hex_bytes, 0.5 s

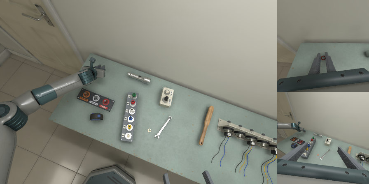R 181 488 -105, -7 50 86, 99 10 3, 128. L -215 822 494, 12 72 69, 99 0 -17, 19. Base. Camera 1656, 5 93 35, 100 -5 0

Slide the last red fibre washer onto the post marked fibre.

8007FC7FA8008008000004F49F93B57E87F0832DE4800800800
